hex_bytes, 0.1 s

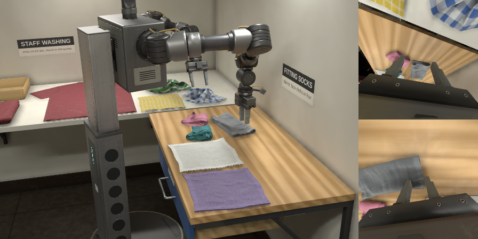R 279 732 1821, -1 100 0, 40 0 -92, 35. L 89 665 2194, 13 91 -40, 95 0 32, 69. Base. Camera 1608, -1 37 93, 100 3 0

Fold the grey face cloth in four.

7FF7FF8328388057E5A78800800800800800800602800800800
